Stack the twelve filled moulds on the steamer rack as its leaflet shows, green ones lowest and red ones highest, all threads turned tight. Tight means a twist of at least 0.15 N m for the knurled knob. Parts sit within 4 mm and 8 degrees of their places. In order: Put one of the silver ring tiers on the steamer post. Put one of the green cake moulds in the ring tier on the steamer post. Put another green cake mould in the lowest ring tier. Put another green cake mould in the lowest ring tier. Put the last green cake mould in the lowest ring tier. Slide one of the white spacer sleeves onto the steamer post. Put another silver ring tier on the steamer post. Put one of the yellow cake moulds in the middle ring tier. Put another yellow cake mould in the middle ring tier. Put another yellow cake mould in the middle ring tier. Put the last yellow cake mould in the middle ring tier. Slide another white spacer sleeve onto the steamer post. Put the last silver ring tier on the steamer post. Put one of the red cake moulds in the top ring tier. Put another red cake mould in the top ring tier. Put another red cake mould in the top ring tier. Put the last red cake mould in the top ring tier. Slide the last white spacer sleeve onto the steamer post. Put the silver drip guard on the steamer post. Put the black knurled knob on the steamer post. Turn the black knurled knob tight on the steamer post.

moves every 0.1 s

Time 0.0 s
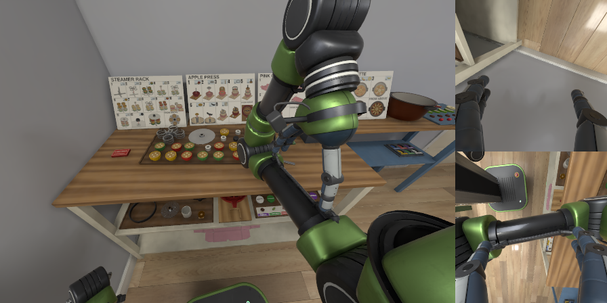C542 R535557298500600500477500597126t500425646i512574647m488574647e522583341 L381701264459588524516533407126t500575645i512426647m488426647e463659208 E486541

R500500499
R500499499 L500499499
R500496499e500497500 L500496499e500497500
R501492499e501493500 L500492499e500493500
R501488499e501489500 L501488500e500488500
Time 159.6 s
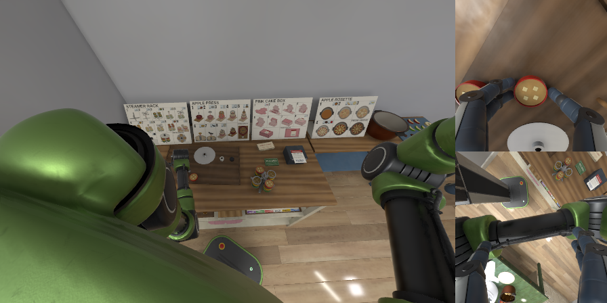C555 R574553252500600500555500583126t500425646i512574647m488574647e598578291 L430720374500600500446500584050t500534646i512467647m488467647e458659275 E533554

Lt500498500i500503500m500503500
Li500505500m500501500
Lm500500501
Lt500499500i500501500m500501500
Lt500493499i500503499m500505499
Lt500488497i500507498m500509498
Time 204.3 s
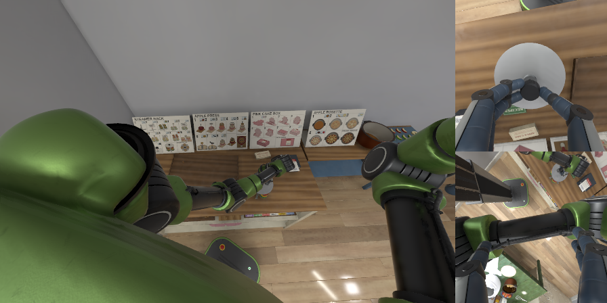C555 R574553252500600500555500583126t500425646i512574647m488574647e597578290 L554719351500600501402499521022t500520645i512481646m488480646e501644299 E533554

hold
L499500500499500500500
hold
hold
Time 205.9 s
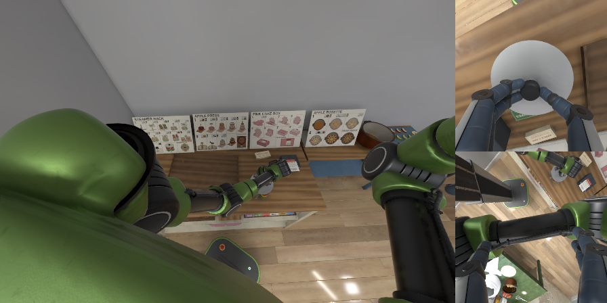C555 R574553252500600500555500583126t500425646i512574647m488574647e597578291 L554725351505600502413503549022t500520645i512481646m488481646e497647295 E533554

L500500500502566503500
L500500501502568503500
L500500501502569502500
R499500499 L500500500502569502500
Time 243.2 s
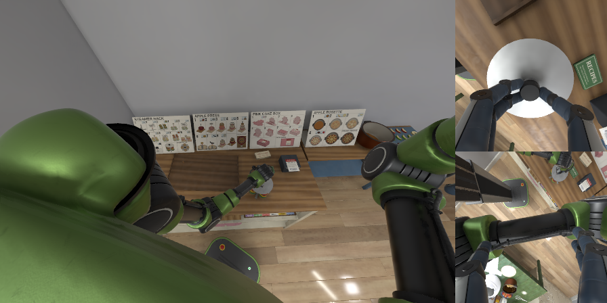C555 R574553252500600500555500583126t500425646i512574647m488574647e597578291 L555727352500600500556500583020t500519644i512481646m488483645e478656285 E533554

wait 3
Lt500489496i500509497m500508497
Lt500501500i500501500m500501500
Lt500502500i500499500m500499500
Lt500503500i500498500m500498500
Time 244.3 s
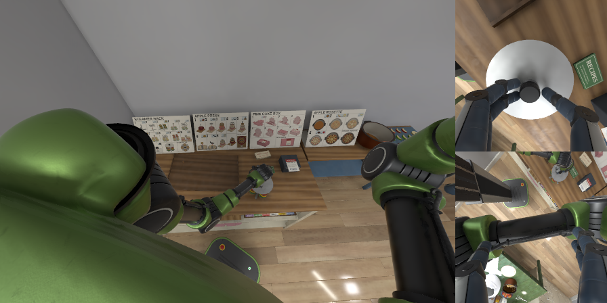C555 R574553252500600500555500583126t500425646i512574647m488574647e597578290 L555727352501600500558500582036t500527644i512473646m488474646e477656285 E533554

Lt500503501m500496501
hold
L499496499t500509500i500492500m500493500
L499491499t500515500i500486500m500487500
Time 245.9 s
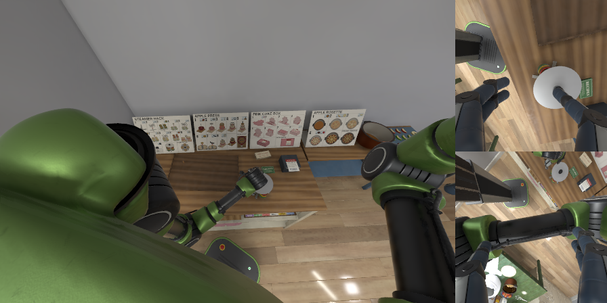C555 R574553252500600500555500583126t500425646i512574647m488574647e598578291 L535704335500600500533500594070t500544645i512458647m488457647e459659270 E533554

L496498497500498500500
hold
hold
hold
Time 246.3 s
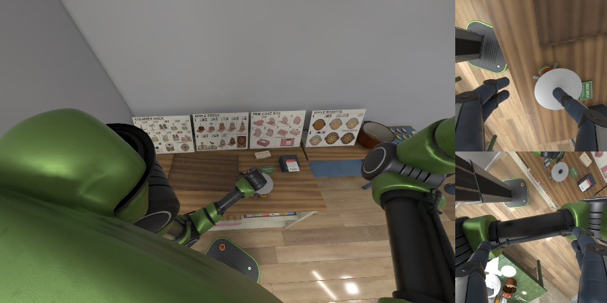C555 R574553252500600500555500583126t500425646i512574647m488574647e597578291 L534703334500600500531500595070t500544645i512458647m488457647e458659269 E533554

hold
hold
L499500499
hold
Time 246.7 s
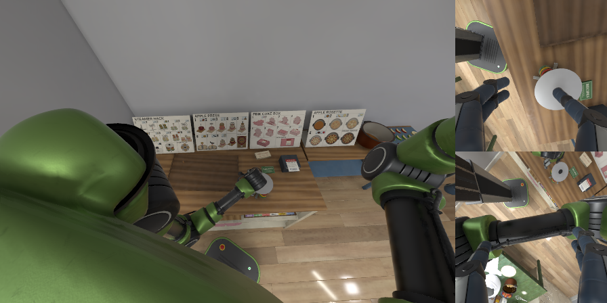C555 R574553252500600500555500583126t500425646i512574647m488574647e597578291 L534703334500600500531500595070t500544645i512458647m488457647e458659269 E533554

hold
hold
hold
hold
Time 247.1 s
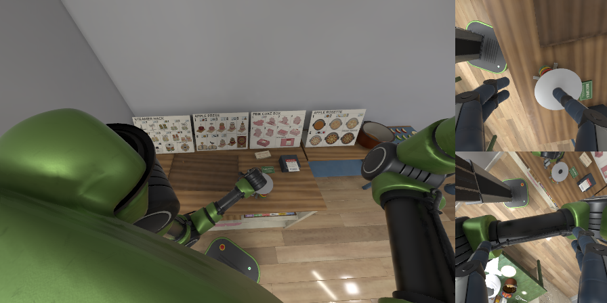C555 R574553252500600500555500583126t500425646i512574647m488574647e597578291 L534703334500600500531500595070t500544645i512458647m488457647e458659269 E533554

done
